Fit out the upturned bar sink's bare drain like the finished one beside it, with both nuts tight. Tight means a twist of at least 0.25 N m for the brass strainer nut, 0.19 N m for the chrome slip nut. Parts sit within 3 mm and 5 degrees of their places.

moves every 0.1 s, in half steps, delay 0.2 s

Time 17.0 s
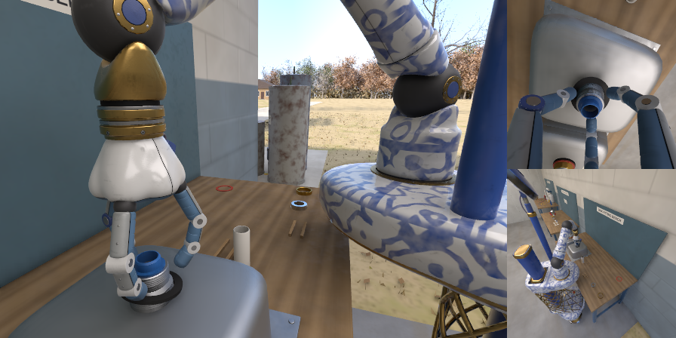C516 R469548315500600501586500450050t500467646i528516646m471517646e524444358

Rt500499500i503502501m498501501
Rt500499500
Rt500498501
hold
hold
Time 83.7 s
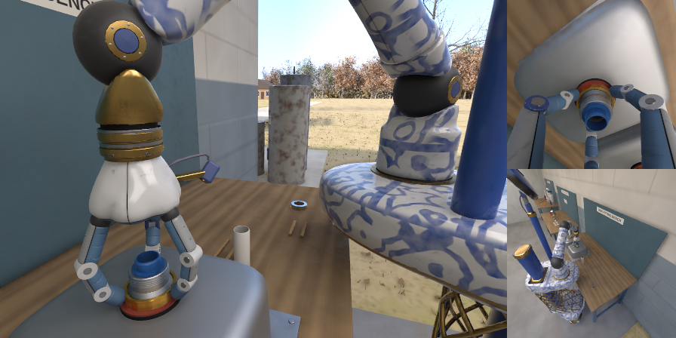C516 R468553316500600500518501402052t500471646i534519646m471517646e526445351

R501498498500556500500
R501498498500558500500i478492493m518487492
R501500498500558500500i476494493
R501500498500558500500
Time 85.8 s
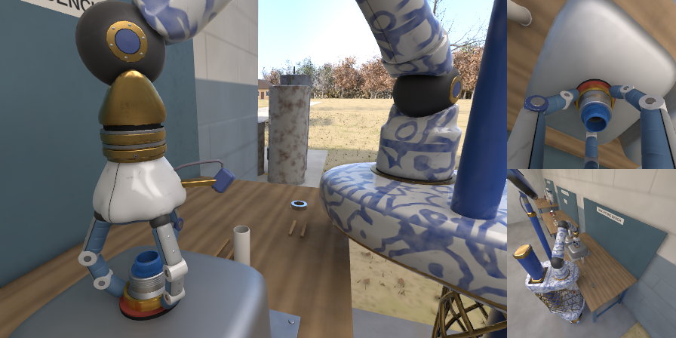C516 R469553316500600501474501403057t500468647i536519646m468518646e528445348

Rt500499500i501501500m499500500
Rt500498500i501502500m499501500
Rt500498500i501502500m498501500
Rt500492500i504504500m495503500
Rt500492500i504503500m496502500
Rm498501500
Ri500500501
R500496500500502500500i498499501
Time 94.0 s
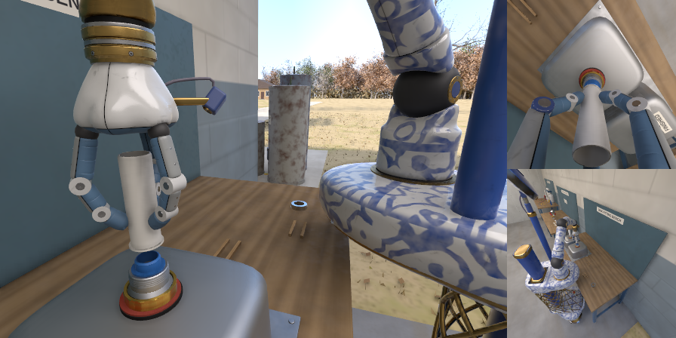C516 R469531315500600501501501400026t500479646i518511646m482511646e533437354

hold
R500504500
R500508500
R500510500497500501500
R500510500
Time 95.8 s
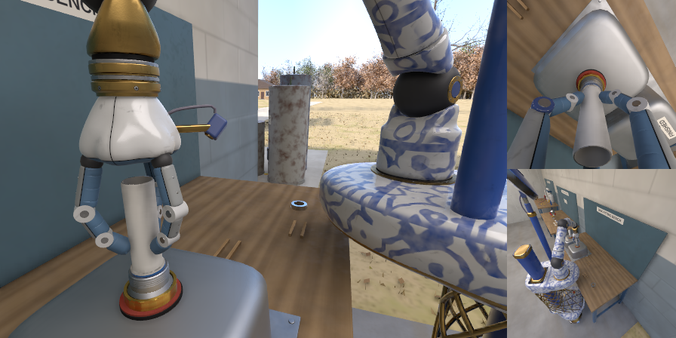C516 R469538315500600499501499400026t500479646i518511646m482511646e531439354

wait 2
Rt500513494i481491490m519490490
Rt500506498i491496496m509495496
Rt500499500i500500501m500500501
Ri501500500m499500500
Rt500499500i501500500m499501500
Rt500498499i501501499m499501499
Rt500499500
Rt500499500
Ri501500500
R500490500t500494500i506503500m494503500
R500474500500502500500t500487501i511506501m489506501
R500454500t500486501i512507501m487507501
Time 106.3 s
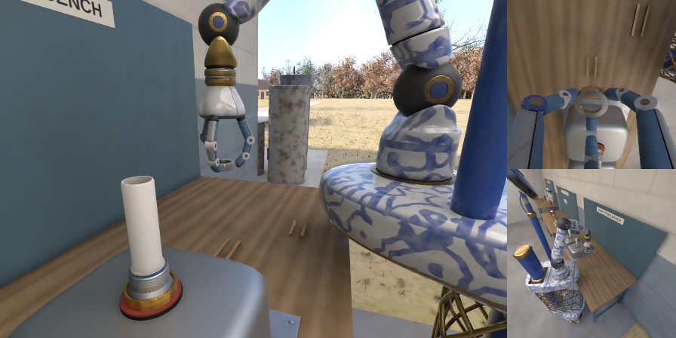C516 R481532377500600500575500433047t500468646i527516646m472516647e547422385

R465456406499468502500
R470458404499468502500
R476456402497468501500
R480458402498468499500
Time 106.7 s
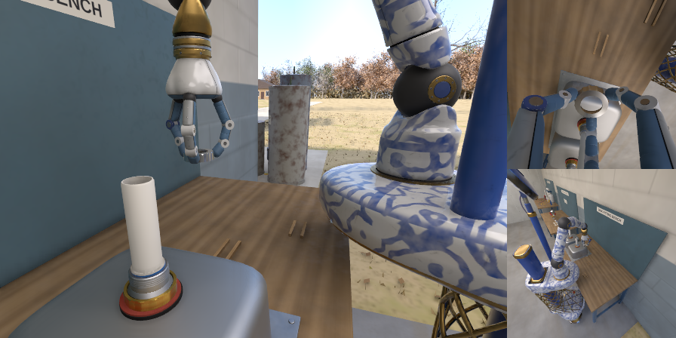C516 R473521355500600500590500456047t500468646i527516646m472516647e543425380

R484460400500466500500
R489462398499466502500
R493464398499468502500
R499468410500472500500
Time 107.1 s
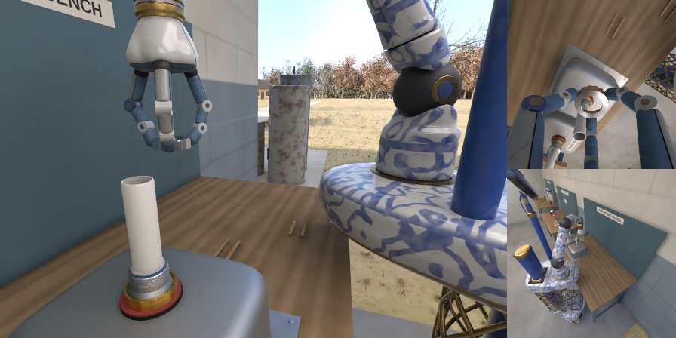C516 R469514337500600500597500476047t500468646i527516646m472516647e537429374

R500476424498474499500e483518462
R502484443497478501500
R503488459499484502500
R502492479
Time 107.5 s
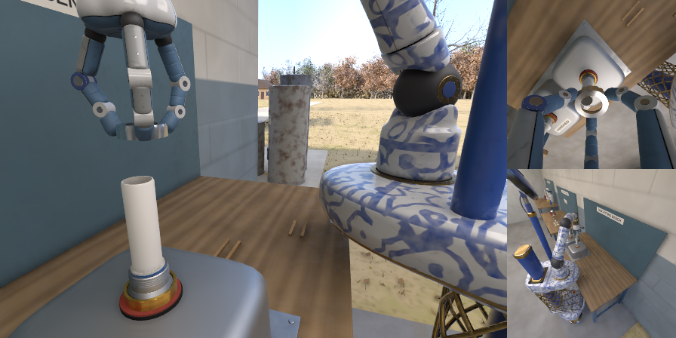C516 R468508319501600500600499496047t500468646i527516646m472516647e533433366

R502498492
hold
hold
R500512500
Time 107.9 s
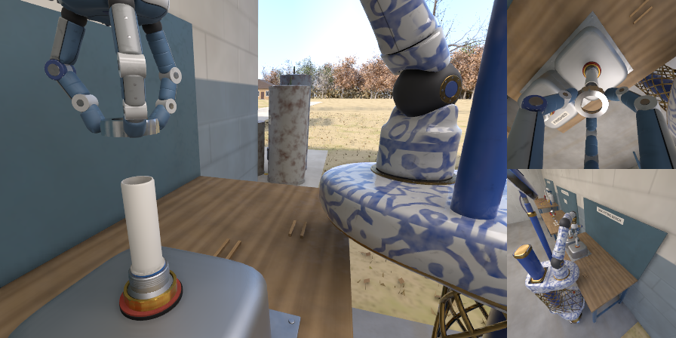C516 R469507315500600500600500501047t500468646i527516646m472516647e532433365

R500526500
R502538501
R503542499498500499500
R502540501
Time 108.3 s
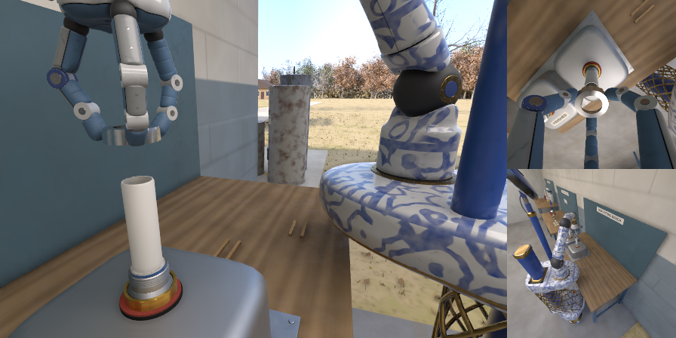C516 R469512315500600500600500501047t500468646i527516646m472516647e532434365

R502534501
R500524500
R500516500
R500508500
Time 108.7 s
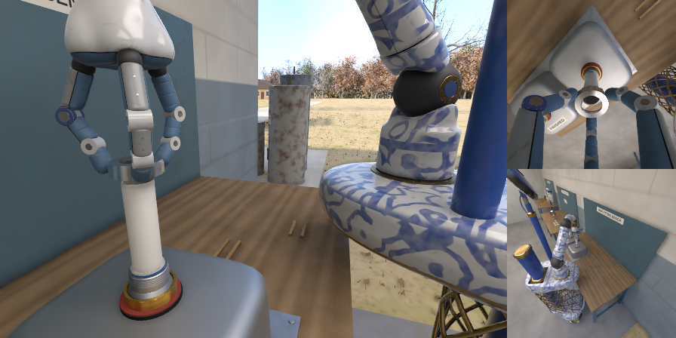C516 R469519315500600499600500501047t500468646i527516646m472516647e530435365

hold
hold
hold
R499502502502500501500
R499504502
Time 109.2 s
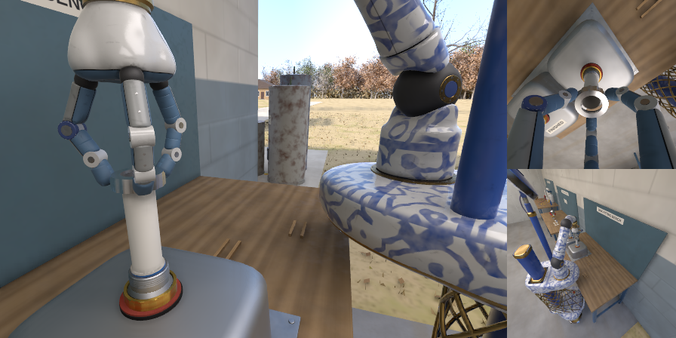C516 R469520315500600499600500501047t500468646i527516646m472516647e530436365

R500508500
R502510501
R502512501
R500510500
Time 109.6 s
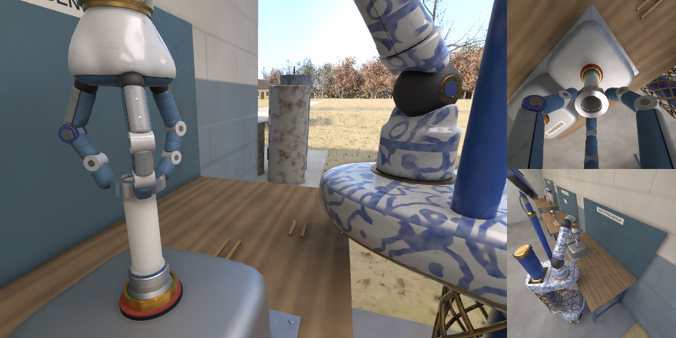C516 R469522315500600500600500501047t500468646i527516646m472516647e529436365

R500506500m512490495
hold
hold
hold
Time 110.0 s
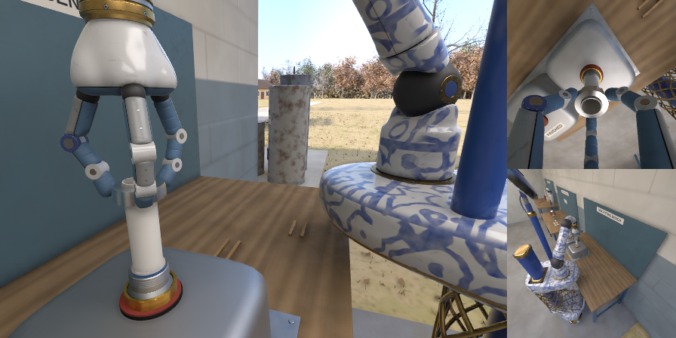C516 R469523315500600500600500501047t500468647i527516646m472515646e529436364

R500512500
R500528500
R500542500
R502548501
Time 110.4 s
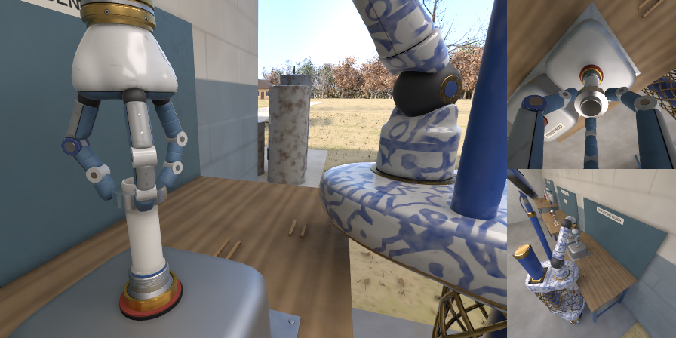C516 R469527315500600500600500501047t500468647i527516646m472515646e528437364

R502552501
R500552500
R500544500i490493496m512492495
R502536501
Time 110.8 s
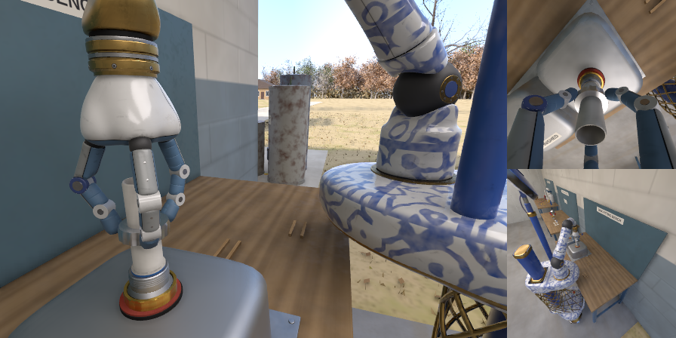C516 R469538315500600500600500501047t500468647i527516646m472515646e525440363

R502528501500500500500
R502522501
R500514500
R500508500
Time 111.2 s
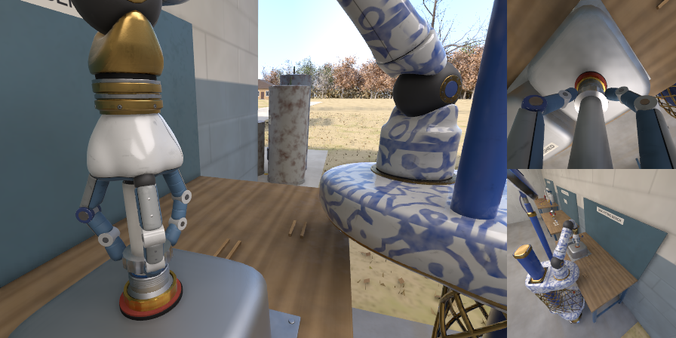C516 R469544315500600500600500501047t500468647i527516646m472515646e523443362

R500504500
hold
hold
R501500503500546500500t500510497i492494497m510493497
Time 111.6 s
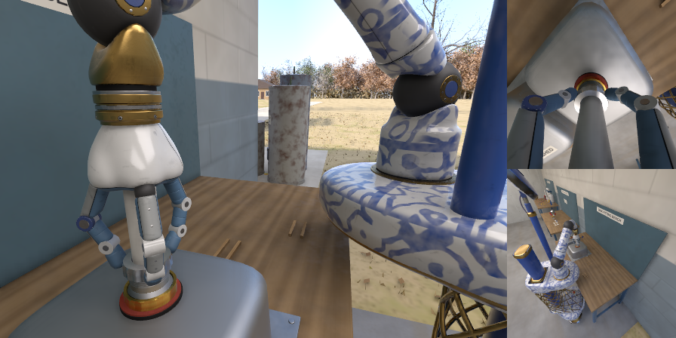C516 R469545315500600500600500501047t500468647i527515646m472515646e523443362

R501500503500592500500t500509497i493495498m509494497e517494475
R501498503501614498500t500508497i494496498
R501498503501616498500i495496498m508494497
R501498503500618500500t500508498i495497499
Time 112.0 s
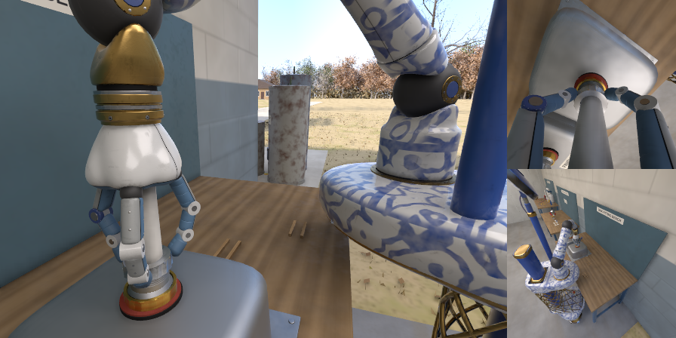C516 R469545315500600500582500442048t500468646i527515646m472515647e525442359

R501498503500618500500t500507498m508495497
R501498503500616500500i496497499
R501498503501616498500
R501498503501618498500m507494497e518498469
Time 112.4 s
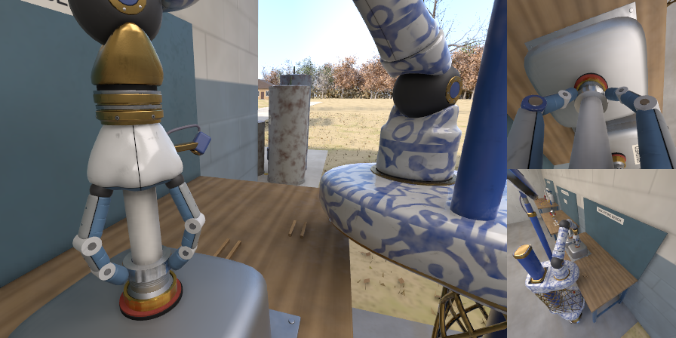C516 R469545315500600500523500403048t500468646i527516646m472517647e528442354

R501500503500618500500
R501500503502616501500
R501498503502616501500
R501500503500618500500
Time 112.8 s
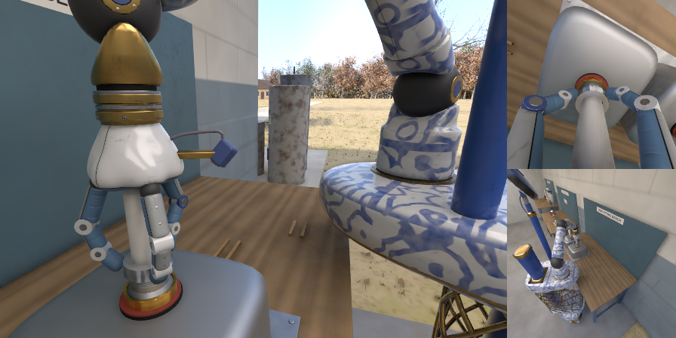C516 R469545315500600500443500418048t500469646i528516647m472518647e532441348

R501500503500618500500i494497498m507492498
R502500501500616500500e517508471
R500500500500616500500
R500500500500616500500t500504499i491498498m507495498
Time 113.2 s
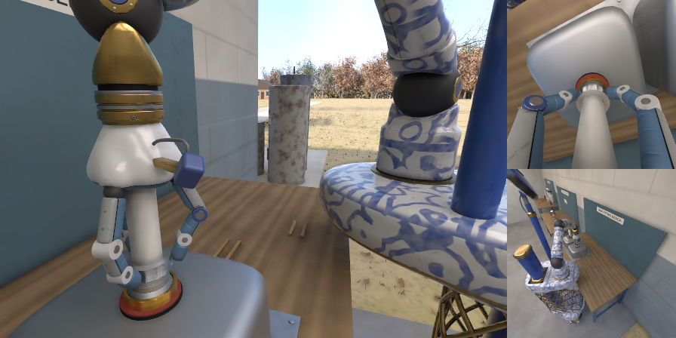C516 R469545315500600500401500488048t500470646i530516647m473515646e535442343

R499500502500614500500
R499500502500614500500m507496498
R499500502500616500500e516512468
R499500502500616500500
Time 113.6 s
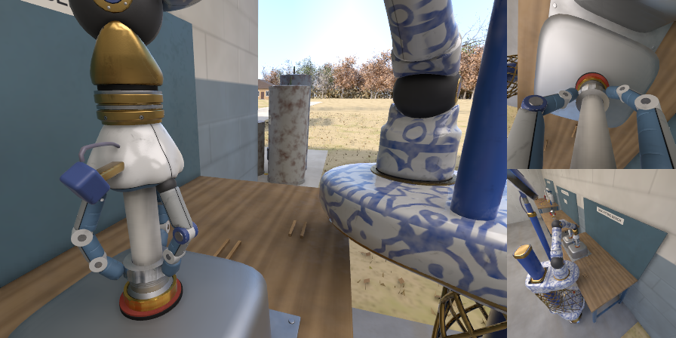C516 R469544315500600500431500573048t500468646i530515647m473514646e538444337

R499500502500616500500t500504499i493499499m505498499
R499502502501616498500t500502500i498500500m502499500
R499500502503600499500t500500499i501500500m500501500
R499500502502524501500t500499500i502501500m499501500
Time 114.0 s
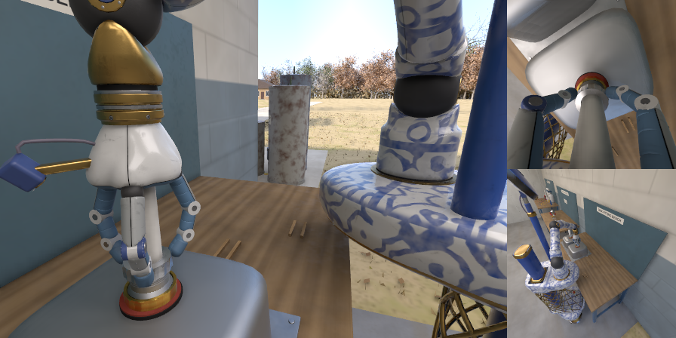C516 R469544315500600500497500600049t500467647i530515647m472514647e541447331

R501502503499440502500t500499500i502501500m499501500e495494509
R501500503498394499500t500498500i503502500m498501500
R502500501500384500500t500497500i503502500m497502500
R500500500500382500500i502501500
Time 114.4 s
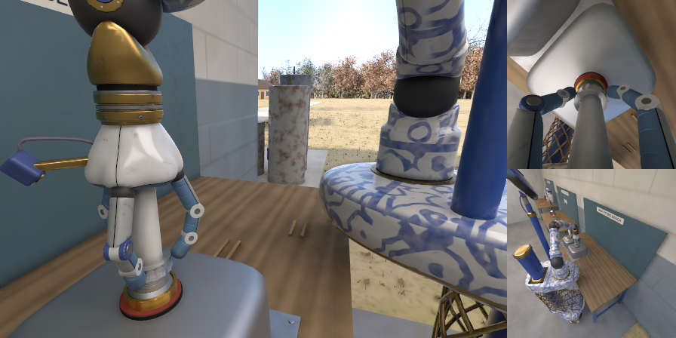C516 R469544315500600500467500594055t500464647i532517647m470516647e540446332

R500500500500384500500
R500500500500384500500i499501500m499501500
R500500500498384499500m499501500
R500500500498384499500e486494524
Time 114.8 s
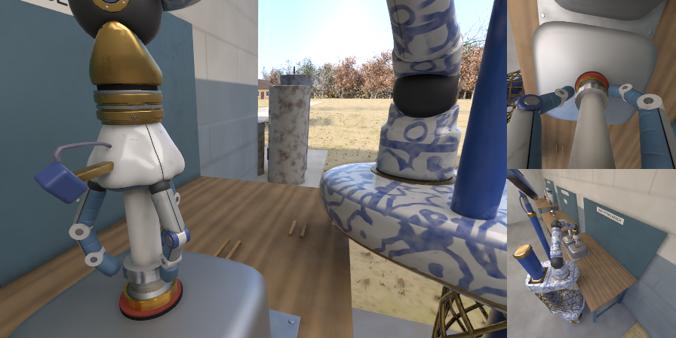C516 R469544315500600501412500548059t500462647i534517647m468517647e537444338

R500500500500386500500
R500500500500386500500m500501500
R499500502500384500500
R499500502500384500500
